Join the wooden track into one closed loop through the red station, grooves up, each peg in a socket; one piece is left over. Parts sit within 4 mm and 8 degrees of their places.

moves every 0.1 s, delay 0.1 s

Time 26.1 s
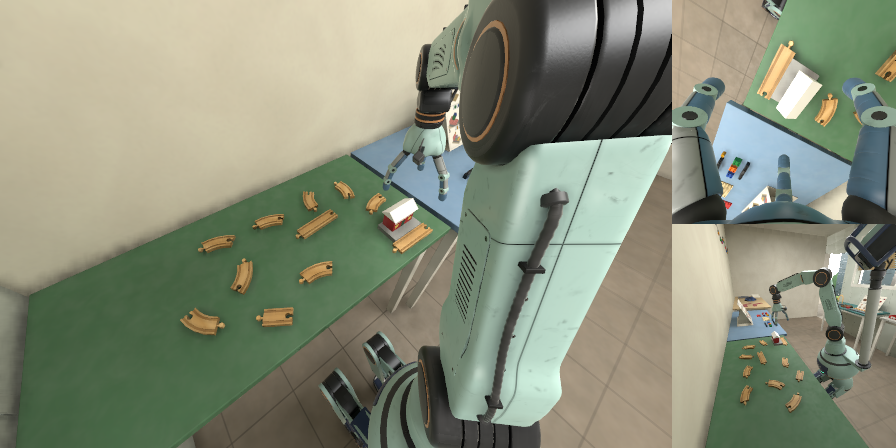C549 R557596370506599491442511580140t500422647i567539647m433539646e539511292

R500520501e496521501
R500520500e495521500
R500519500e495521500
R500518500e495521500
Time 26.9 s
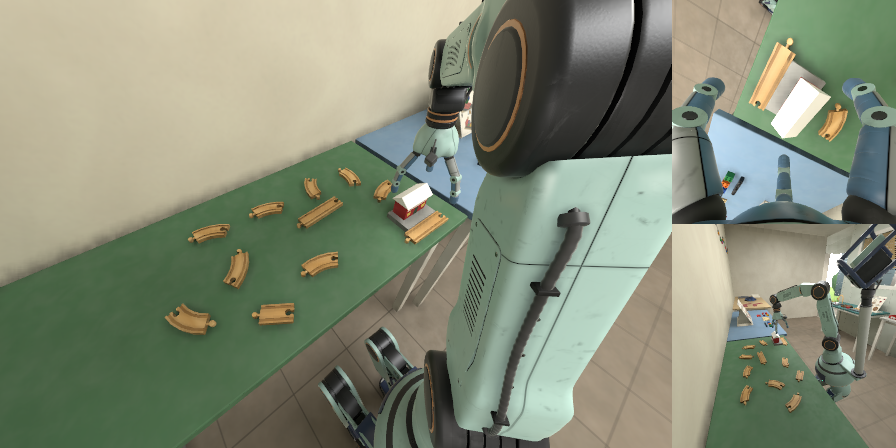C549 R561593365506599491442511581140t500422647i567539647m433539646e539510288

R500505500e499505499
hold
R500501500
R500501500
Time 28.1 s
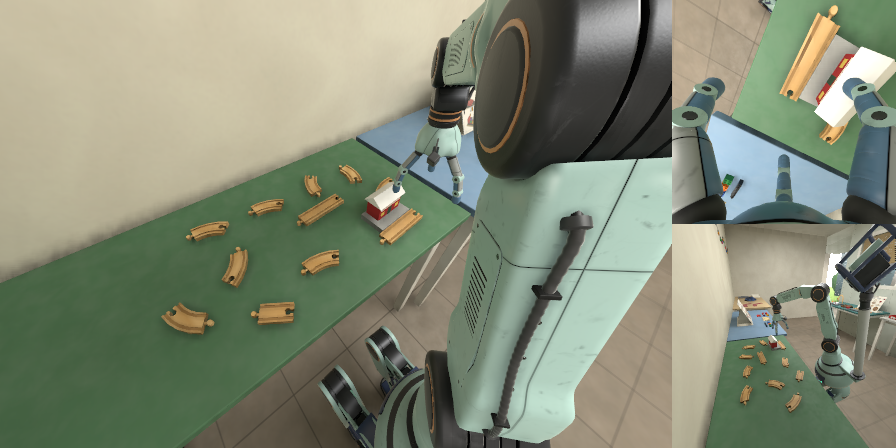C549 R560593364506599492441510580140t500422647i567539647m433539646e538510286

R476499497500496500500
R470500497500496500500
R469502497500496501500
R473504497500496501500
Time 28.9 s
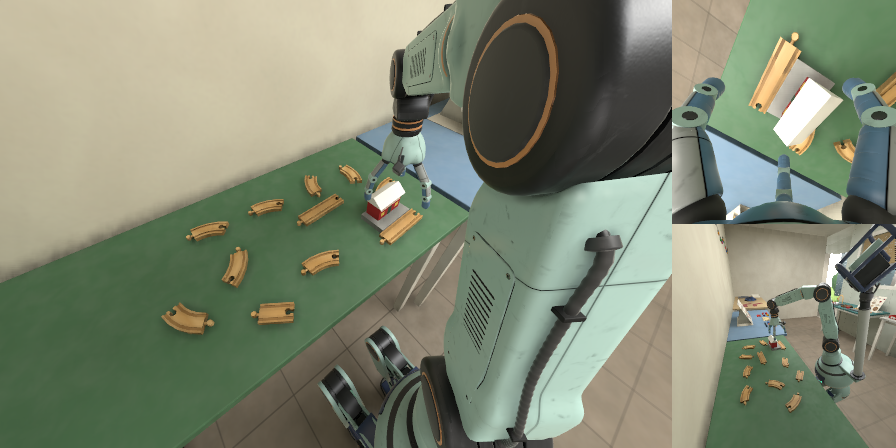C549 R543598363507599492435511575140t500422647i567539647m433539646e536510285

R500520500t500512500i489494500m511494500
R500519500t500511500
R500514500t500508500i490494500m499501500
R500509499t500505500i490494500
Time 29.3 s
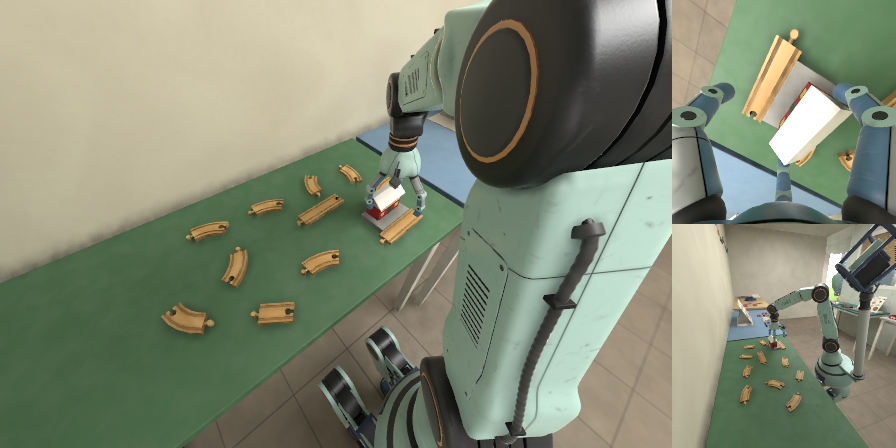C549 R543606363507599492435510575119t500434647i556533647m438535646e536510287

R500505499t500504500i496497500
Rt500505499i500501500
R500501501t500507499
Rt500497500i495498500m505497501
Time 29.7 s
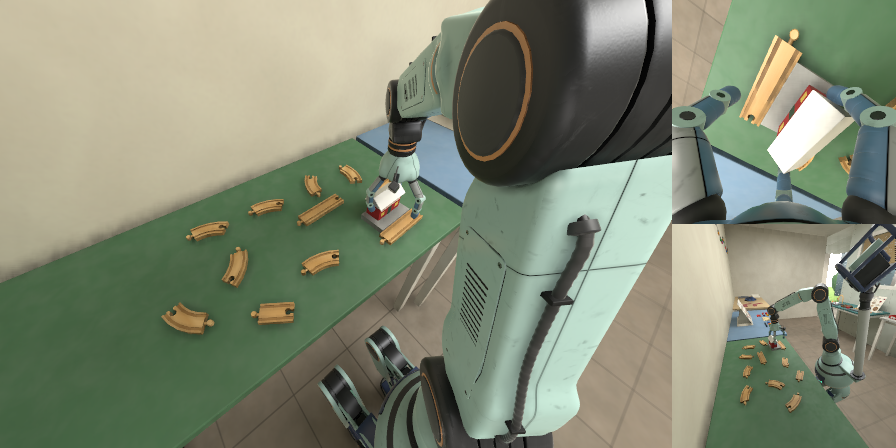C549 R543607363507599493435510575114t500441646i554531647m436537646e536511288

R500500500t500499501i489493500m511494502
Rt500504502i482490500m517490503
Rt500510501i480489499m519489503
hold
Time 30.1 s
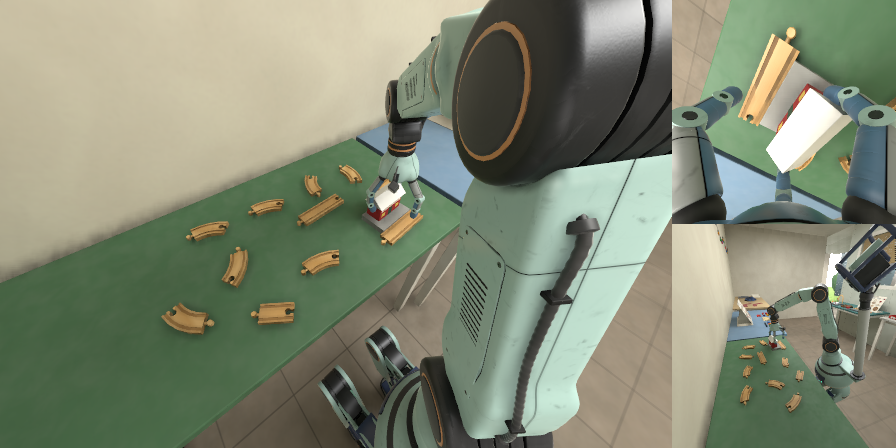C549 R543608363507599493435510575104t500444648i551524647m440532647e536511287

hold
Rm518494502
hold
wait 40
R500500499499501501500
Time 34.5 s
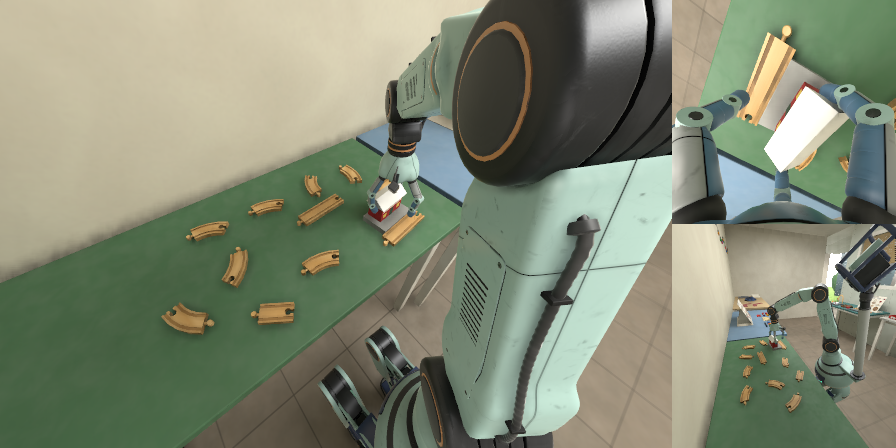C549 R543608363507599493435510575100t500448648i550522647m440530648e536511287

R500499499499503501500
R499499497500508500500
R497500495500512500500
R496500494500517501500
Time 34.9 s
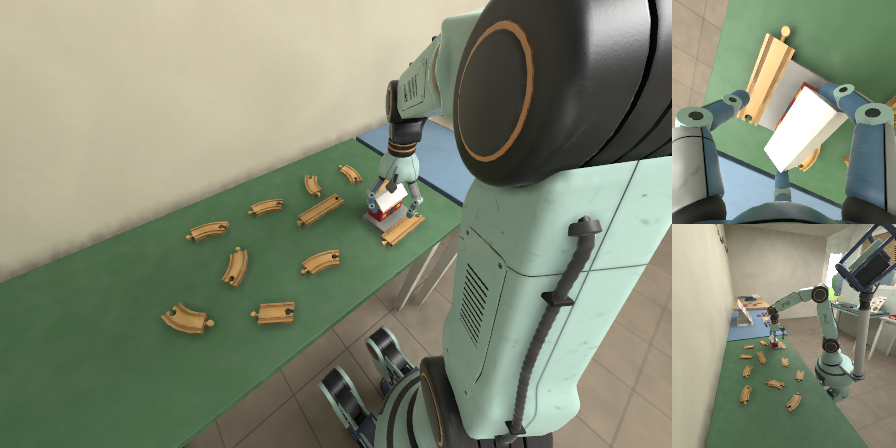C549 R542608362506599492443510582100t500448648i550521647m440530648e536510287

R496499494500520501500
R496499494500521501500
R495500494500522500500
R496500494500522500500
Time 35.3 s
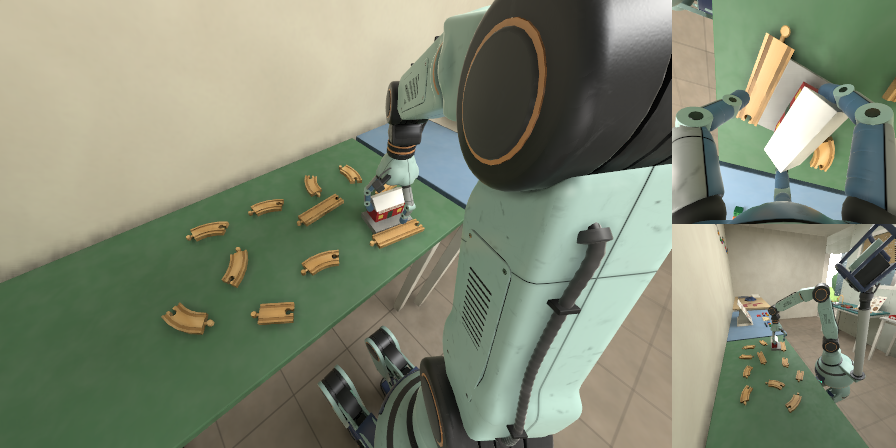C549 R540608359504600491472510595100t500448648i550521647m440530647e536510285

R496499494500522501500
R495499494500522501500
R495499495500521501500
R496499495500521501500
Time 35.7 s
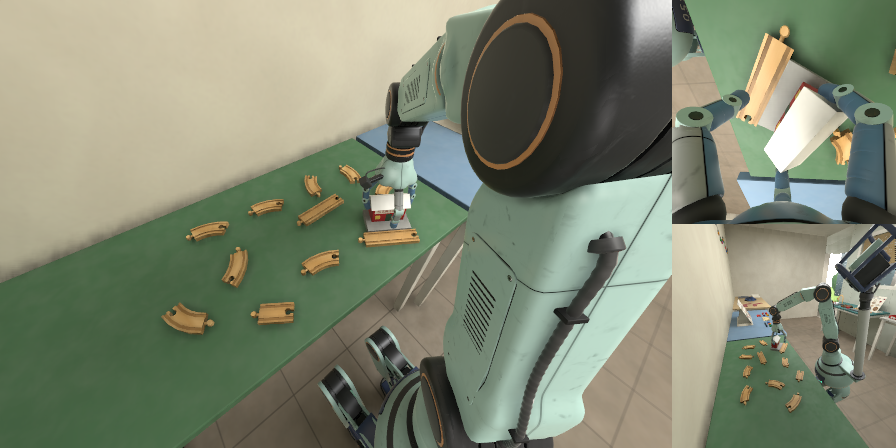C549 R538608357500600490504510599100t500448648i550521647m440530647e536509283

R496500495500522501500
R495500495500521501500
R495500495500521501500
R495499495500522501500
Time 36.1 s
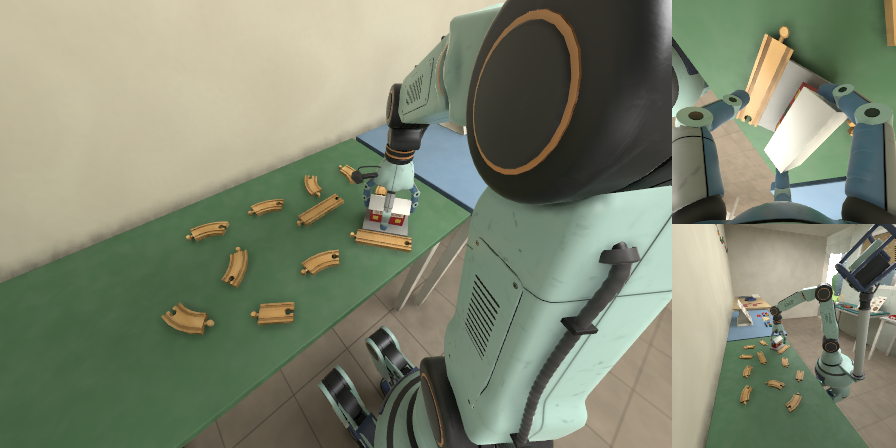C549 R536608355497600491536510593100t500448648i550520647m440531647e536509281

R495499496500522501500
R496500496500522501500
R496500496500522501500
R496500496501521501500
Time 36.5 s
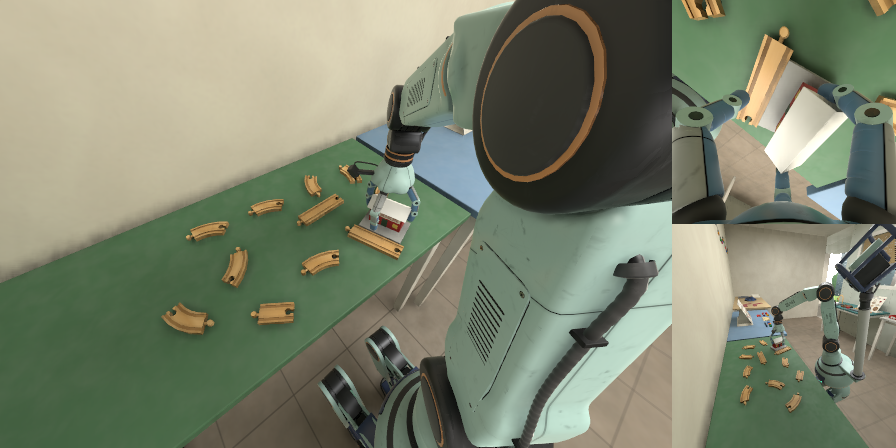C549 R534608353494599492565510576100t500448648i550520647m440531647e536508279

R496499497501521500500
R496499496500521500500
R496500497500522501500
R497499498501522501500
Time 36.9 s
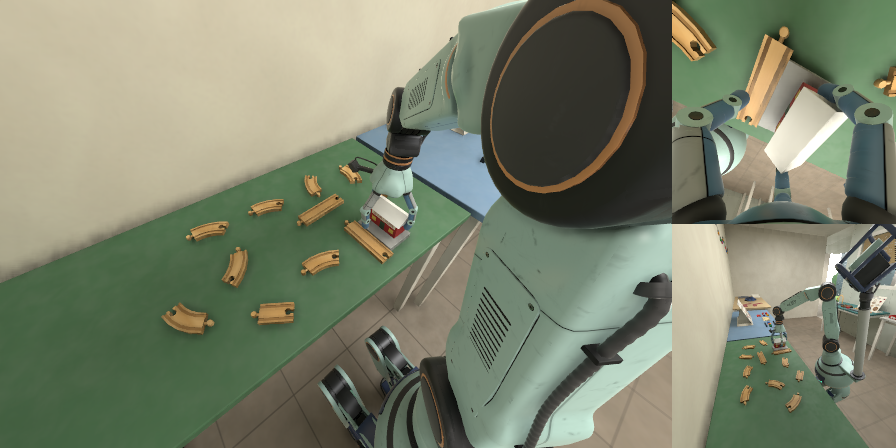C549 R532608352492599494585510551100t500448648i550520647m440531647e536508277

R497499499501522500500
R498499500501522500500
R499499502501522501500
R500499503501521501500
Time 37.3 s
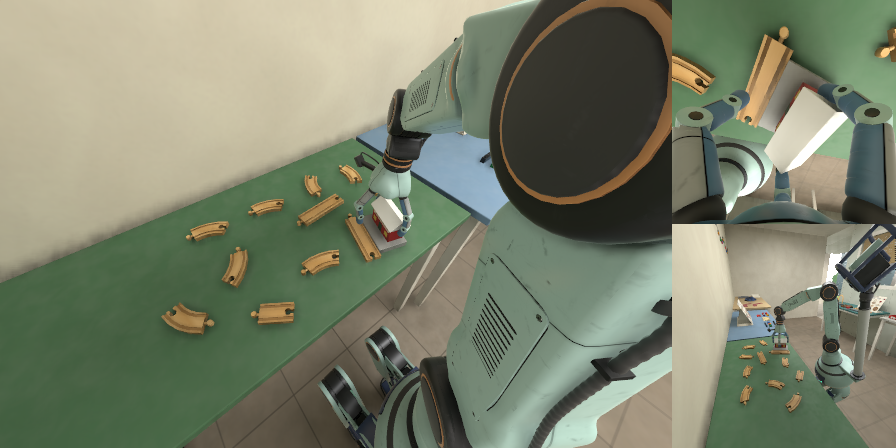C549 R532608352490599498597510520100t500448648i550520647m440531647e536507275

R500500503500521500500
R500500502500521500500
R499499502501521500500
R500499502501518500500
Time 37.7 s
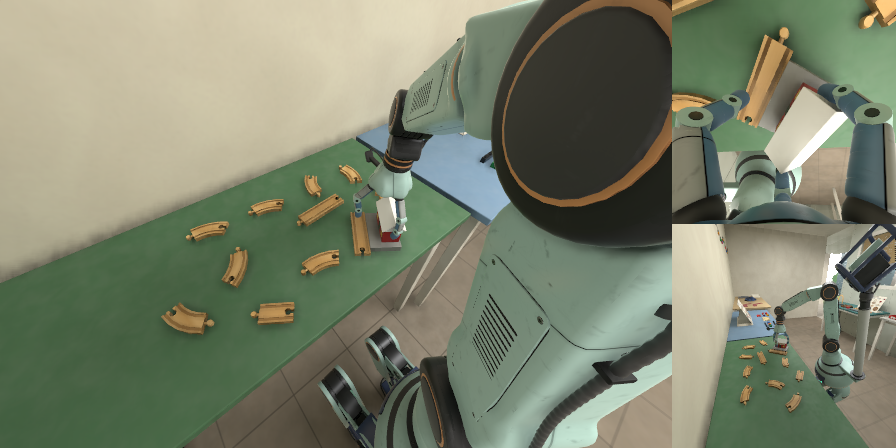C549 R532608353490599501599510488100t500448648i550520647m440531647e536507274

R500500502501514500500
R500500501501509500500
R500499500501505500500
hold
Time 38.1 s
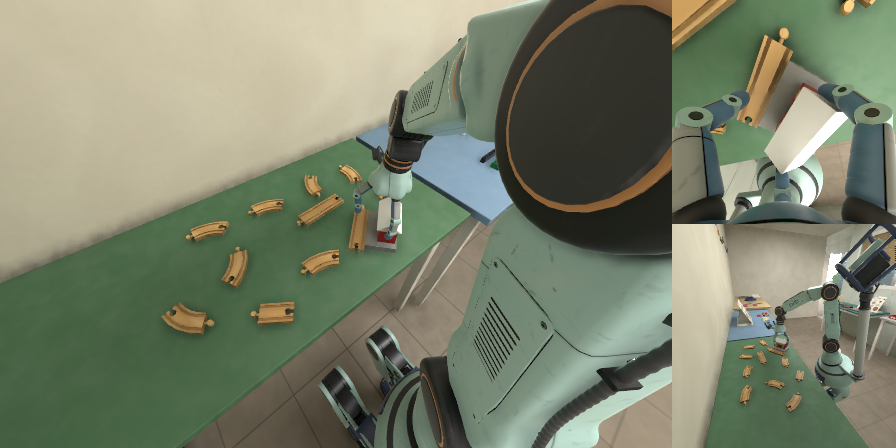C549 R532608354490599503596510473100t500448648i550520647m440531647e536507274

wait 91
Rt500499500i484498499m517494502
Rt500493500i493503501m511498502
R500499500t500483500i506511502m501503501
Rt500480499i514515500m496506499
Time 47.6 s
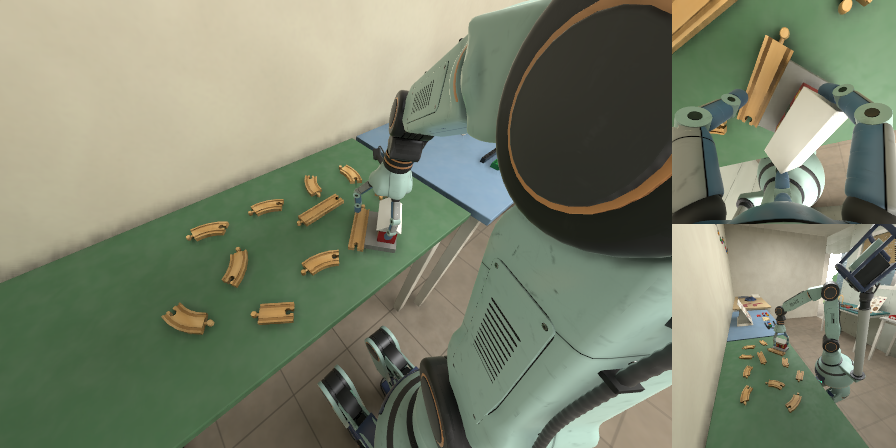C549 R532607354490599503596510473107t500441648i553524648m440531648e536507273

R500499500i514513499m496506499
R500499500t500492499i510509498m496506499
R500498500t500497499i503504499m498502499
R500496500
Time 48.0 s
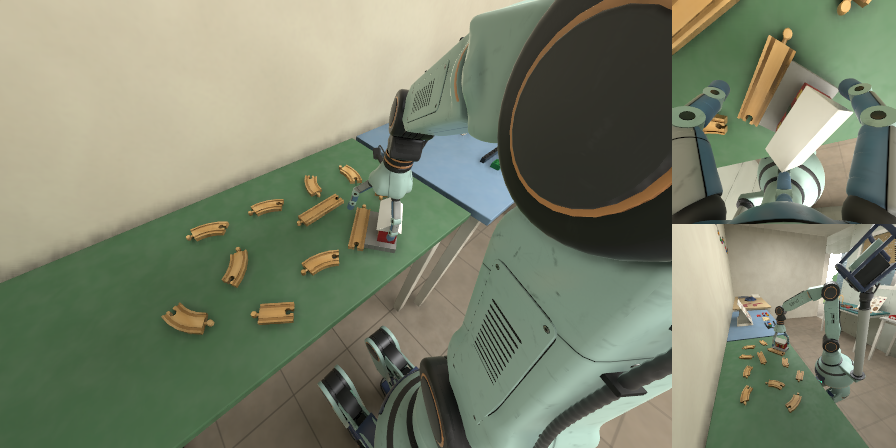C549 R532607354490599503596510473134t500426647i565537647m435538647e536507273

R500492500i499500500m501499500
R500488500
R500484500
R500480500t500501500
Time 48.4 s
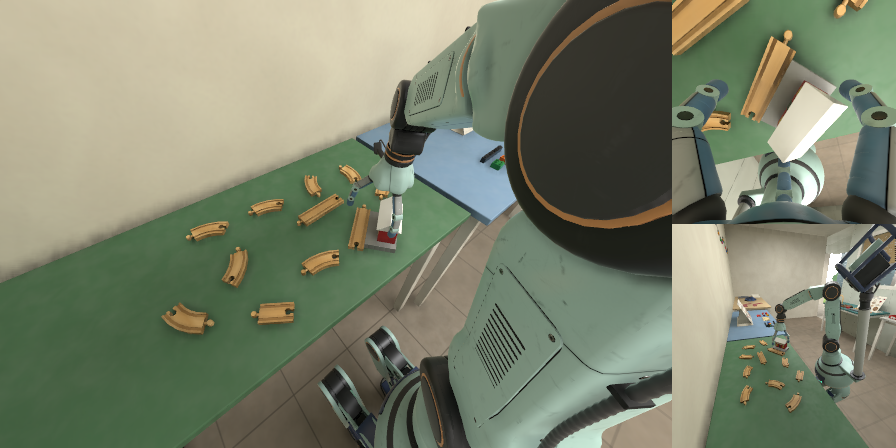C549 R532602354490599503596511473133t500425646i564537647m436537647e536506271

R500479500
R500480500
R500485500
R500490500t500506500i495497500m505497500
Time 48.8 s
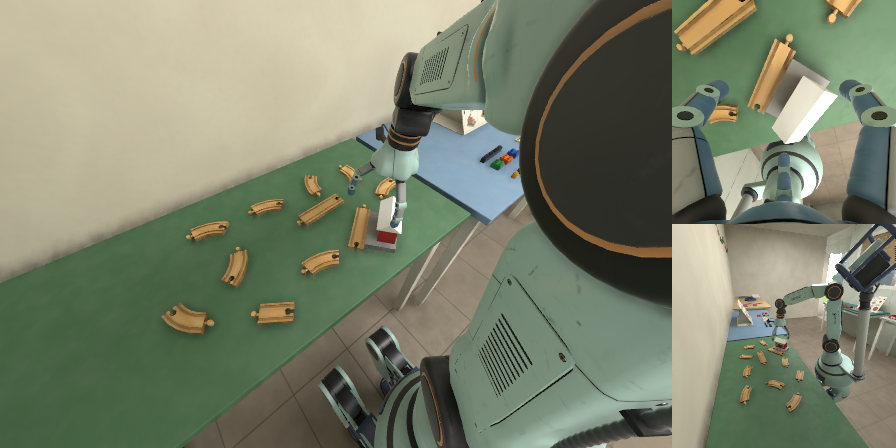C549 R532593354490599503596511473132t500426646i564537647m436537647e536506268

R499495500499500499500t500512500i490494500m510494500
R497499500500500498500i490494500m510494500
R492501501501500498500t500508500i491494500m510494500
R487501501501500497500t500504500i490494500m510494500
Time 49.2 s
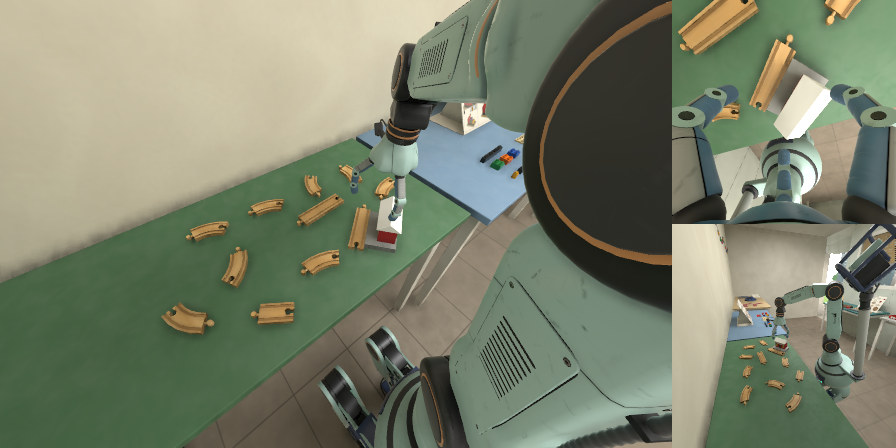C549 R530592354492600504596508473108t500438646i554531647m447531647e536506268

R482502501502500496500t500504500i490494500m510494500
R478504500503500497500t500505500i490495500m510494500
R477505499503498498500t500508500i490494500m510494500
R478505498503494499500t500509500i491495500m504497500
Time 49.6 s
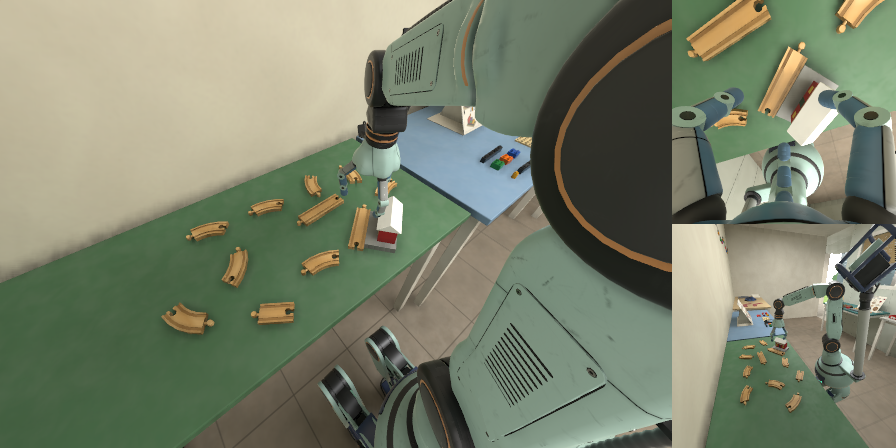C549 R521594354498600507596504474085t500444647i542524647m459524647e538506268

R478505496505485500500t500509500i496498500m504497500
R479505495508475501500t500509500i497498500m503498500
R480505492510466500500t500501500i496498499m504498499
R481504490512459498500t500505499i490494498m510495498
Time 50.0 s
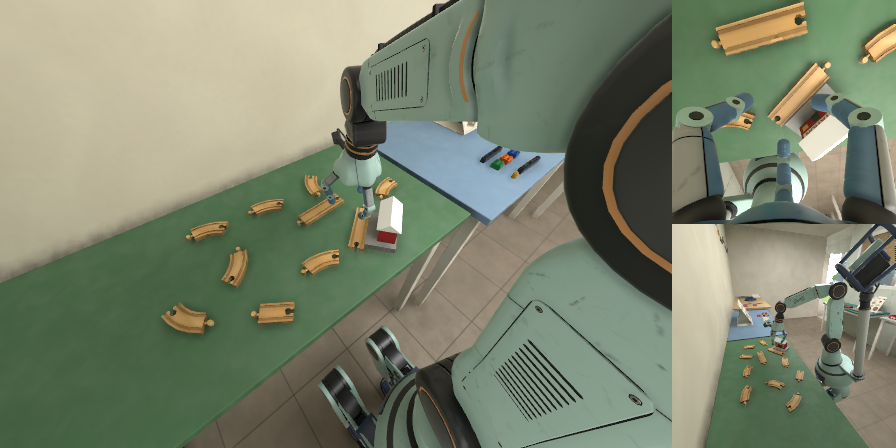C549 R512596352494598517599504510071t500454647i536521647m463521646e540505263

R483503487513457497500t500502500i498499500m502499500
R484502485513457496500t500508499i494496499m507496499
R485502483514457494500t500502501i505503501m496502501
R485501481514457493500
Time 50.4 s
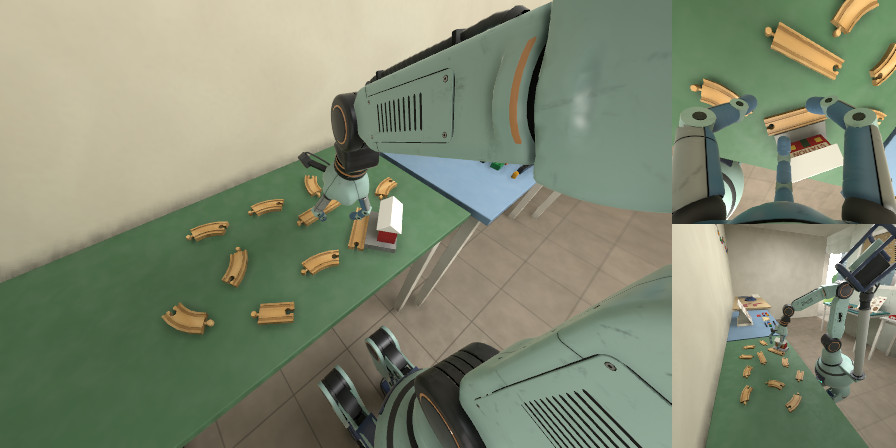C549 R504597346486594530571489569059t500460646i531518646m469518646e546505254

R486501479511458491500
R487503478508458489500
R487510478502458486500
R488516479495459483500
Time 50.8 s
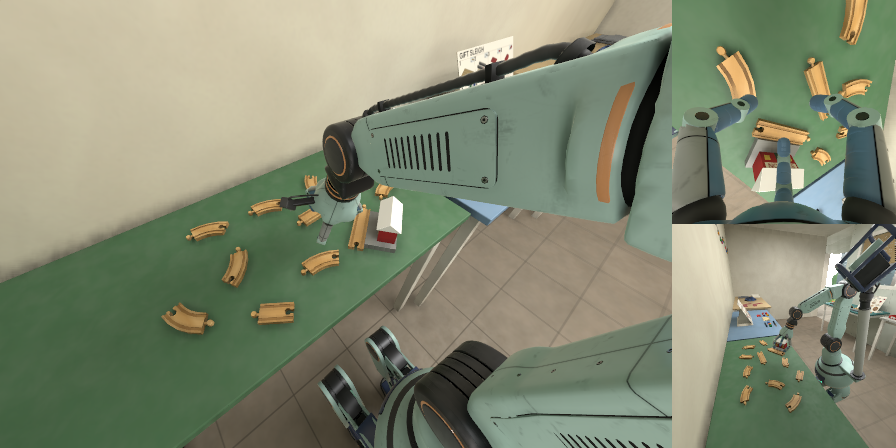C549 R498599337481594530512472595067t500458647i536521647m464520646e551505251

R489521483487464482500
R491522487483471482500
R494517493486481486500
R497510497491490492500
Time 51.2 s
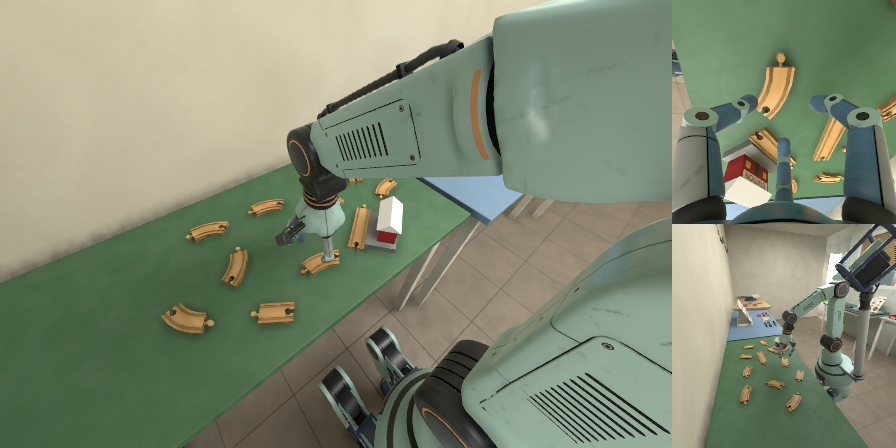C549 R494608330498600504465495593067t500458647i536521647m464520646e543505266

R499504498495497497500
hold
hold
hold
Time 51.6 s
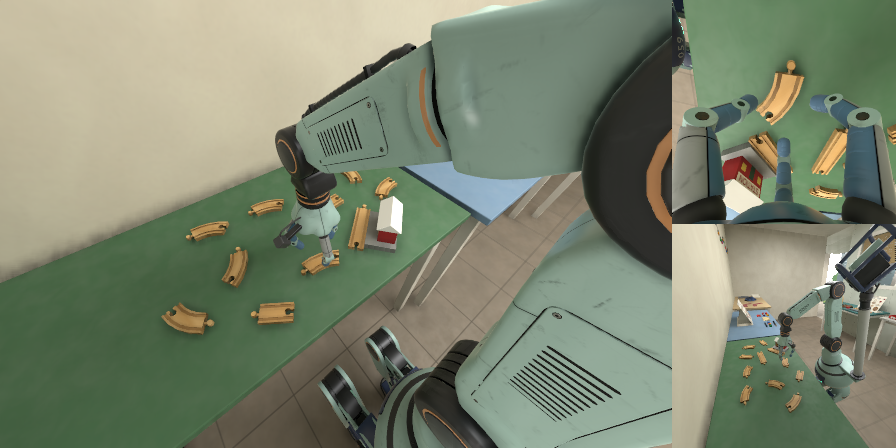C549 R494609330500600500462500592067t500458647i536521647m464520646e541506269

R500503500
R501507500
R501511500
R500513500
R500514500
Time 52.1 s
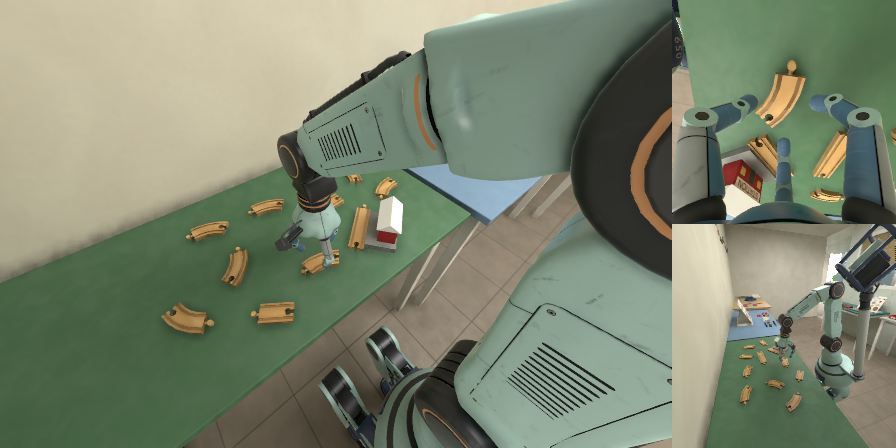C549 R494612330500600500462500593067t500458647i536521647m464520646e540506270

R500514500500499500500
R500511500
R500508500
R500505500
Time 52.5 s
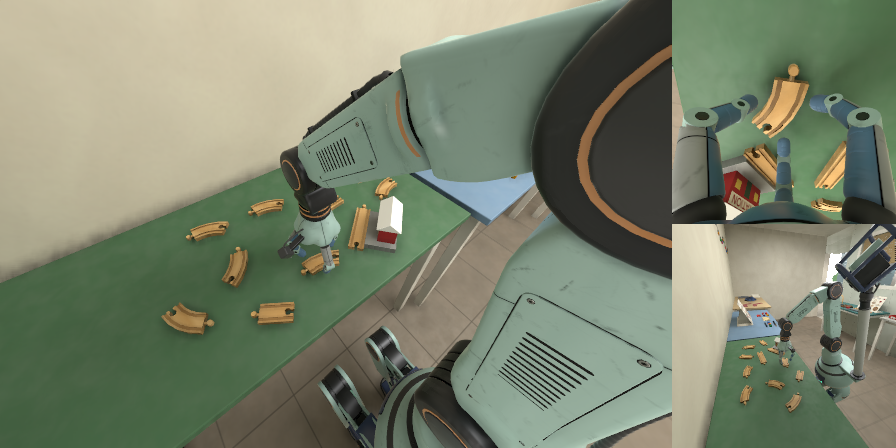C549 R494618330500600500461500592067t500458647i536521647m464520646e538506272

hold
hold
hold
R500501500
R500502500
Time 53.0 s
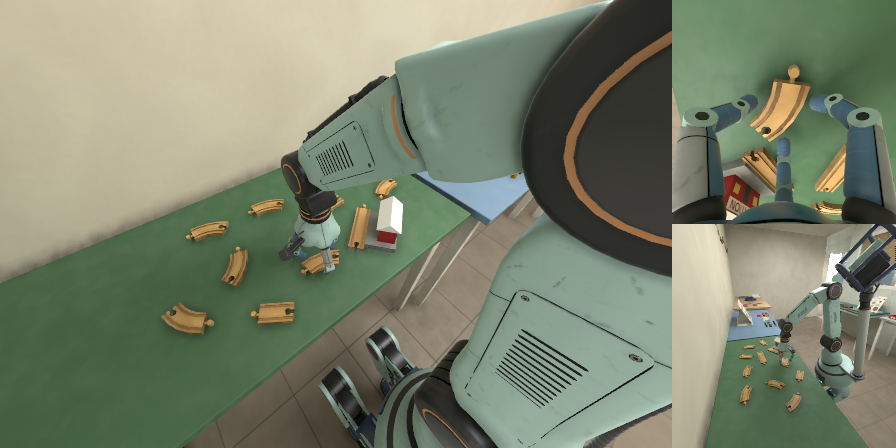C549 R494619330500600500461500592067t500458647i536521647m464520646e538507273

R500504500
R500505500
R500505500
R500505500
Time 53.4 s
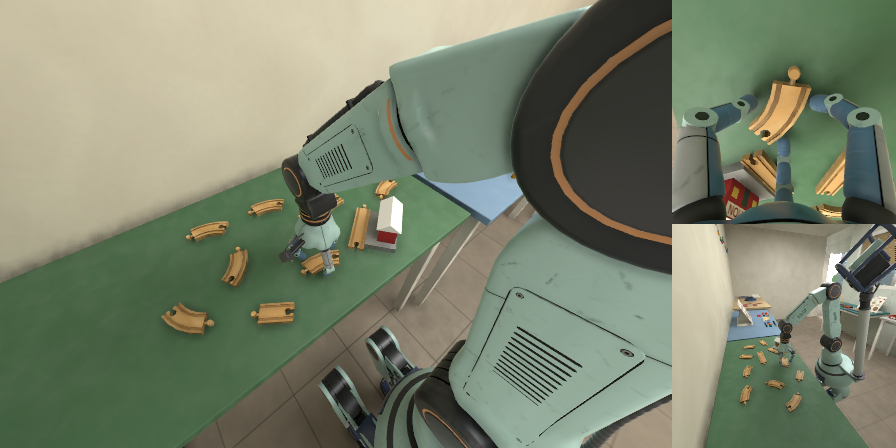C549 R494621330500600500461500592067t500458647i536521647m464520646e537507274

R500504500
hold
hold
R500500500
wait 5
Rt500506500i496497500m504498500
hold
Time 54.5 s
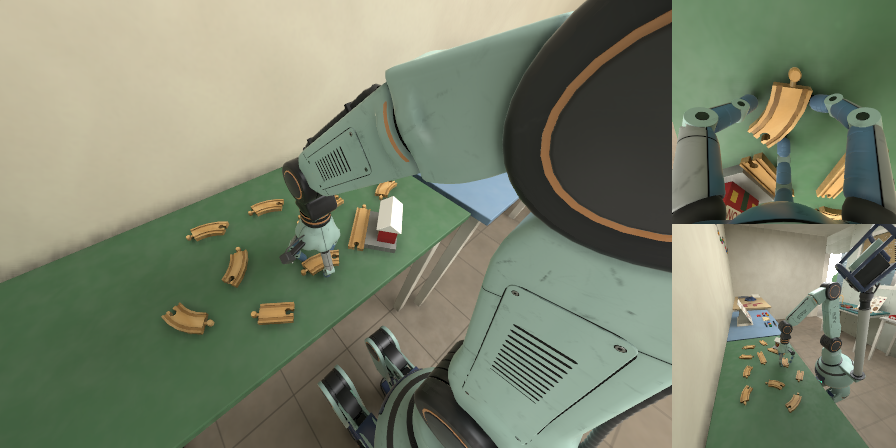C549 R494622330500600500461500592067t500458647i536521647m464520646e537507274

Rt500506500i496497500m504498500
Rt500506500i495498500m504498500
Rt500506500i495498500m504498500
Rt500506500i495498500m504498500
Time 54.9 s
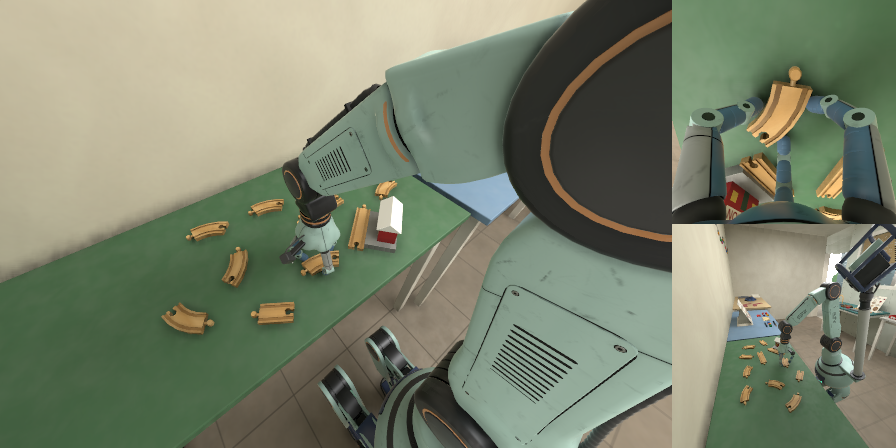C549 R494622330500600500461500592054t500466647i531518647m469518646e537507274

Rt500501499i499499500m500499500
Rt500505498i496497499m504497499
Rt500506498i494495498m505496498
Rm506496498
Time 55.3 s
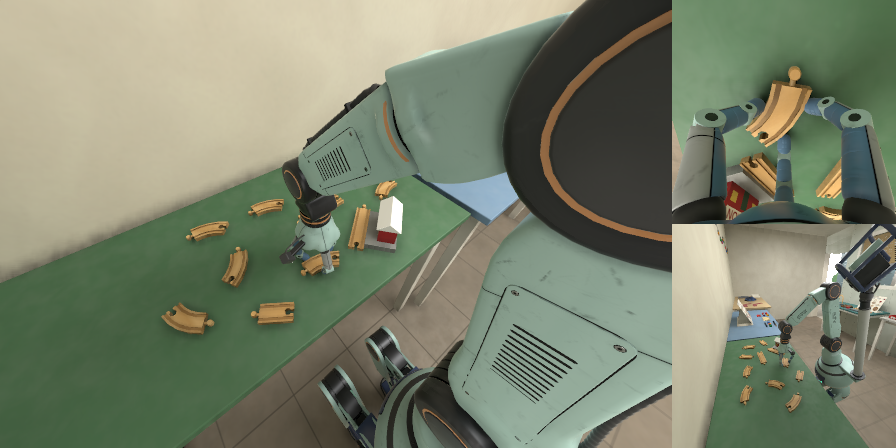C549 R494622330500600500461500592051t500468647i529517647m471517646e537507274

Rm504497499
Ri496495498
Rm502497499
hold
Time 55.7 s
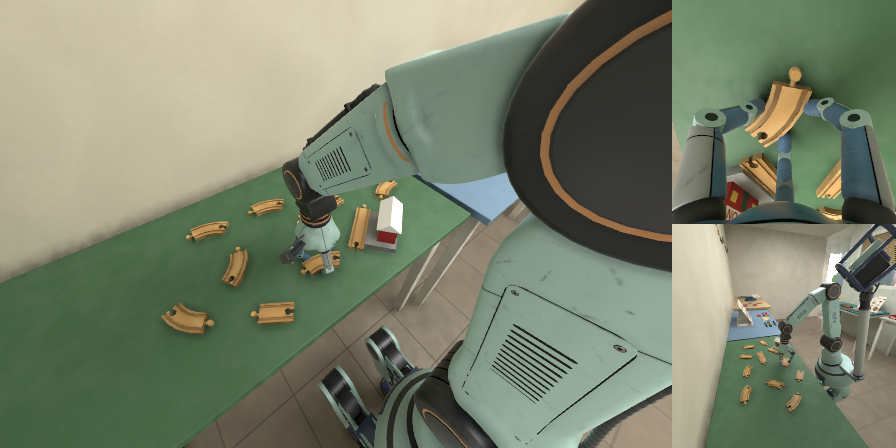C549 R494622330500600500461500592048t500468647i527517646m473517646e537507274

hold
R500496500
R500491500501500501500i497495499m501497500
R501481500502502502500
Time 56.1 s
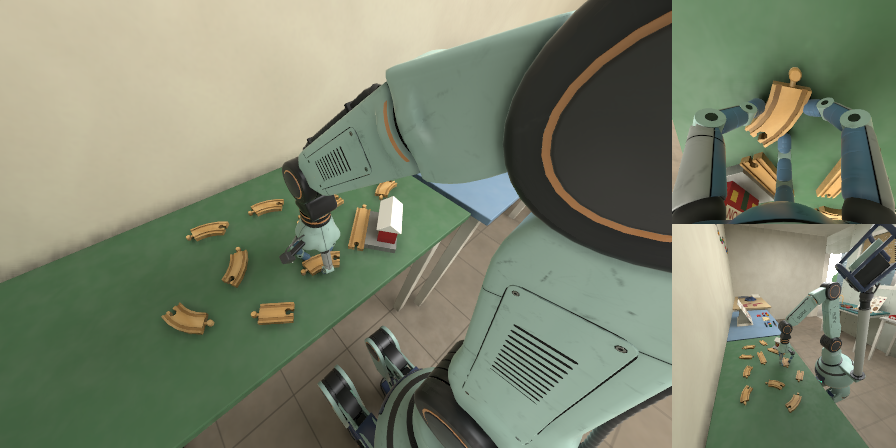C549 R494620330500600500461500592048t500467647i527517646m473516646e538507273

R502472499504505504500
R504472498510513510500
R507478496516523517500i498494499
R510487495516533522500
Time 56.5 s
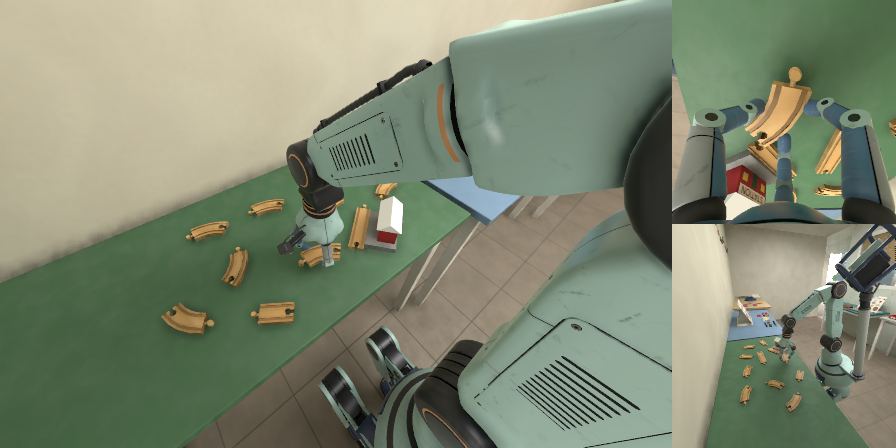C549 R495610329490599513476485596049t500467647i527517646m473516646e549504258

R512495496512539525500
R512500497503540521500
R512500497494540517500
R511500498487540512500
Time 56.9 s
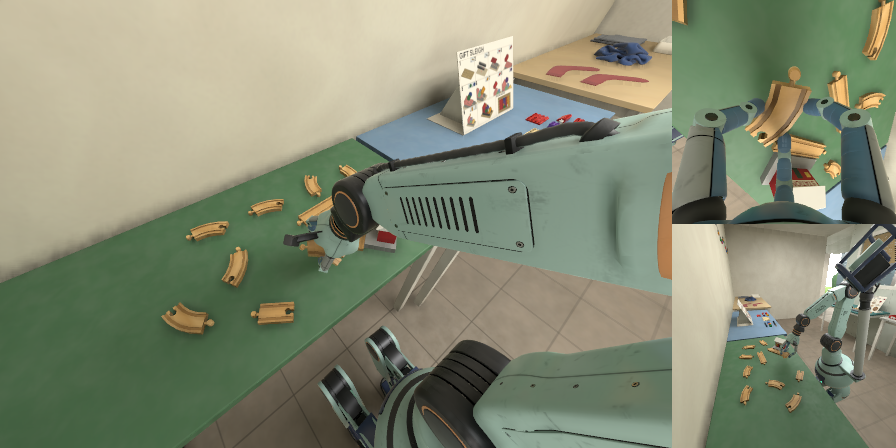C549 R500607328475590536540476588049t500467647i528516646m473516646e557506244

R511500498482541508500
R511500499481542505500t500507498m500496499
R510500499482543504500
R511500499483544503500
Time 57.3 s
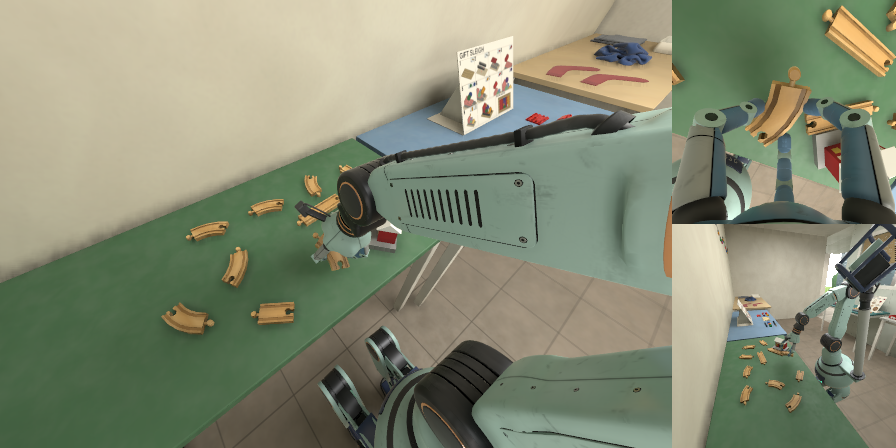C549 R505607327484595526587501549049t500467647i528516646m473516646e554505246

R511501499484543501500
R510505499485544500500
R510510499487543499500
R509515499489537498500
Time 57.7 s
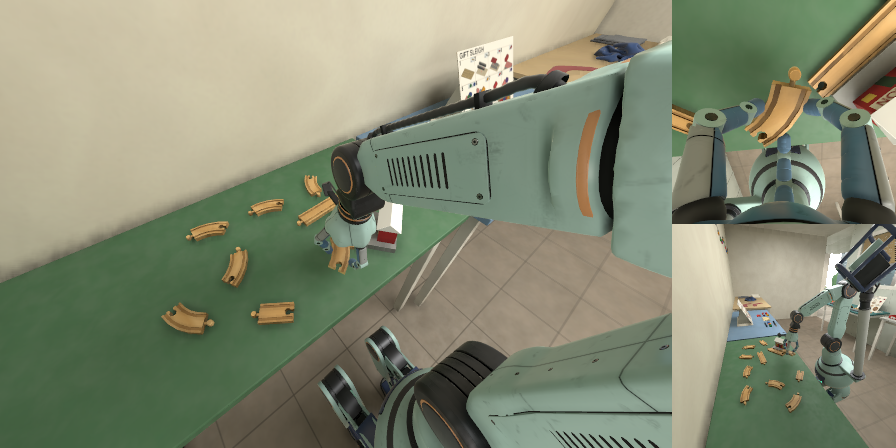C549 R510609326494599510598508483049t500467647i528516646m472516646e548505253

R507518500492530497500
R504515500495520497500
R502508499498510498500
R501503499
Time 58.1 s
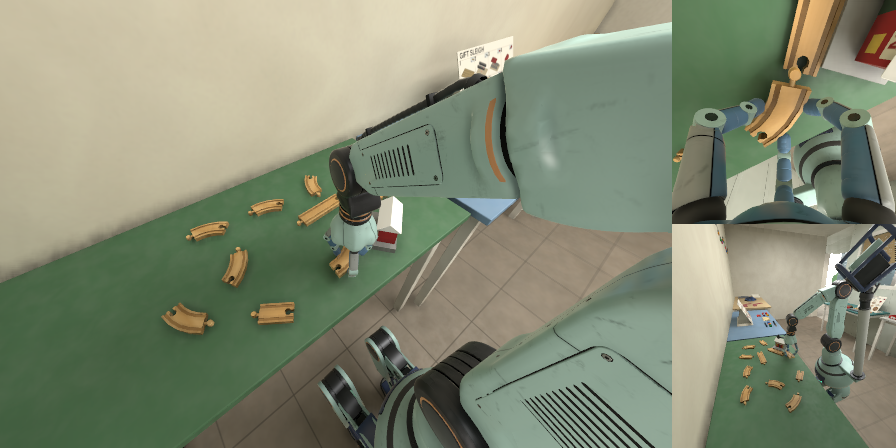C549 R513616325500600501584500446049t500467647i528516646m473516646e544505260

R500501500500500500500
hold
hold
hold
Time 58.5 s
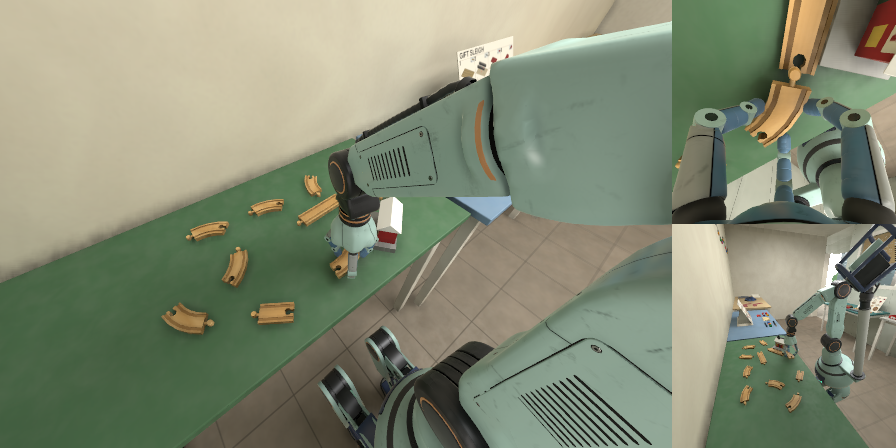C549 R513616325500600500584500445049t500467647i528516646m473516646e544505260

R501501501
R501502502
R502503503
R503503504500501500500
R503503503
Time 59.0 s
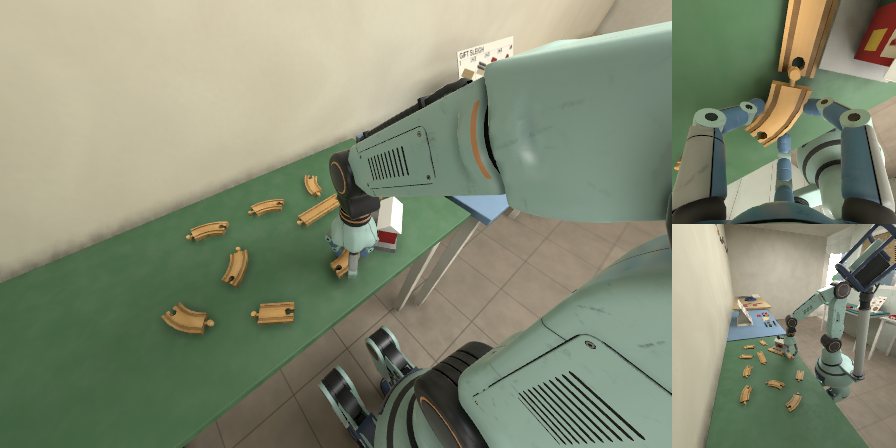C549 R513617326500600500584500445049t500467647i528516646m473516646e543505261

R502503503
R501504502
R500504501
R500504500
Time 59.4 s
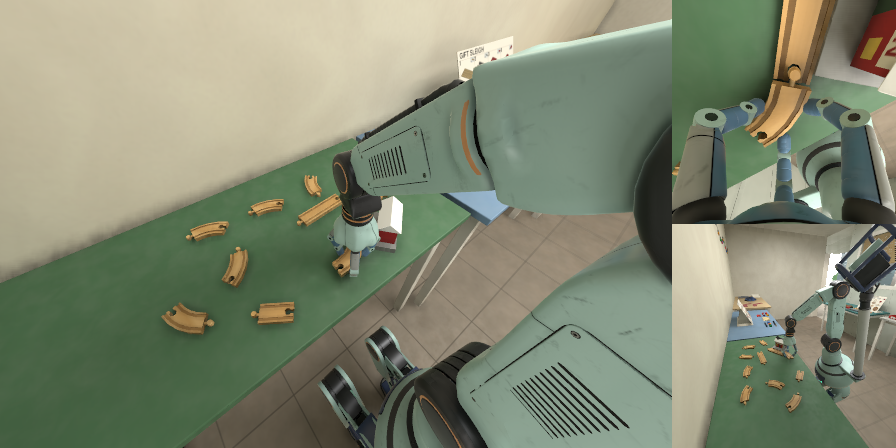C549 R514619327500600500583500445049t500467647i528516646m473516646e542505263

R500504500
R500505500
R500505500
R500504500
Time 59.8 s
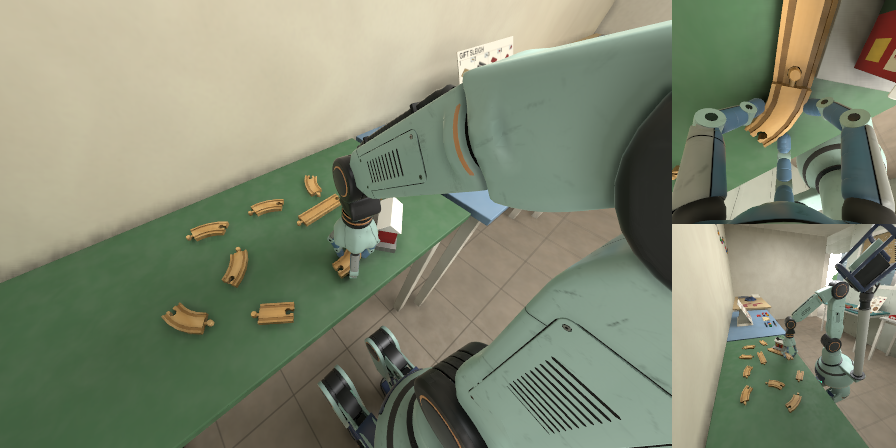C549 R514621328500600500583500445049t500467647i528516646m473516646e541505264

R500503500
R500502500
hold
hold
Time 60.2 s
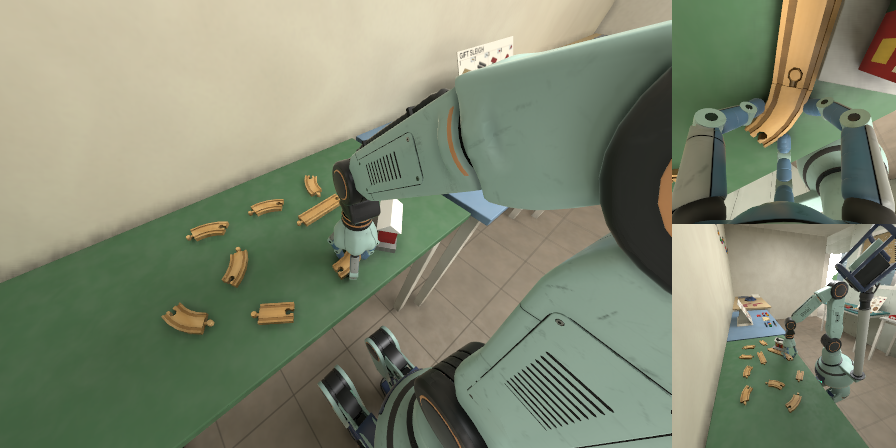C549 R514622328500600500583500445049t500467647i528516646m473516646e541505264

R500500500t500505499i498497499m500498500
Rt500501500i499499500m500499500
R500499500t500499500i501501500m499501500
Ri501500500m499500500
R500496500t500498500i503501500m497501500
R500491500t500496500i505502500m496502500
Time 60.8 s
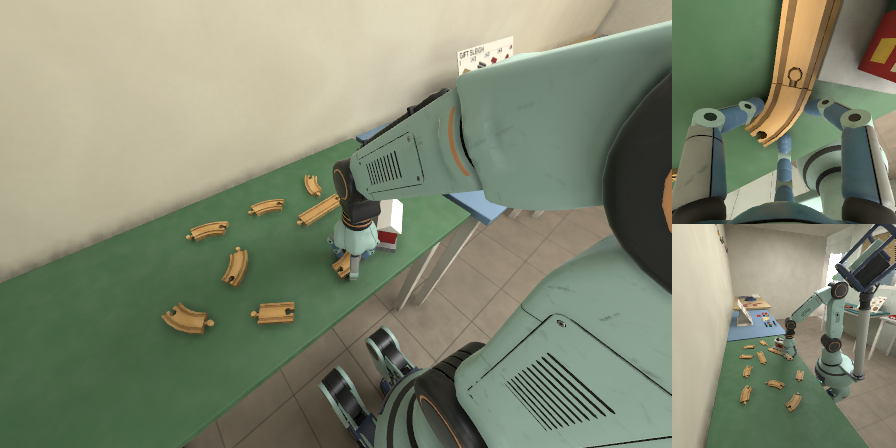C549 R514621328500600500583500445051t500465647i529518646m472517646e541505264

R499481501500498500500t500492499i507503500m493504500
R497473502501496501500t500494499
R491473506504489502500m496502501
R485480512509480503500
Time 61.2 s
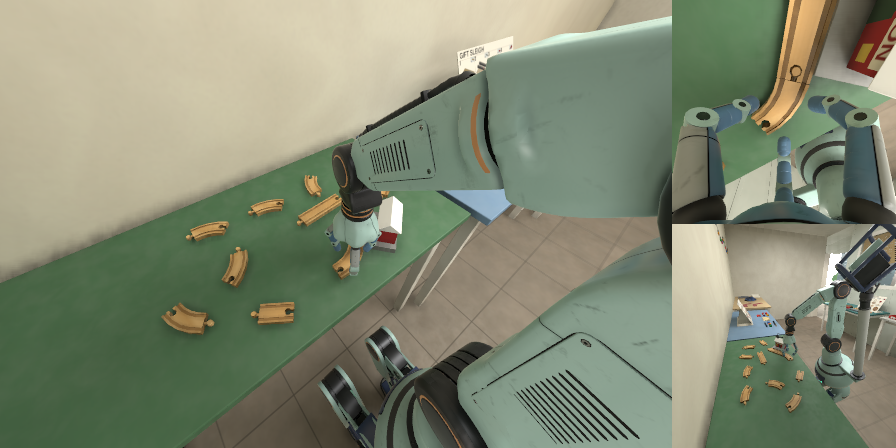C549 R513612328499600502586502449065t500458646i535520647m465520646e544505258

R477490518521472507500
R472497522531466511500
R469499522532464507500
R467500525529465502500
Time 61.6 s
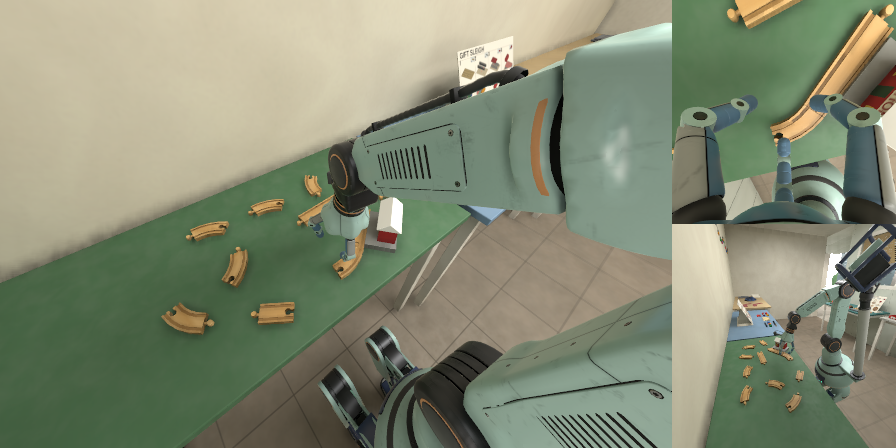C549 R502608338482593532598520495067t500458646i536521647m464521647e549505253

R466501527522465496500
R466501528516467489500
R465500528514467486500
R465500528514467486500
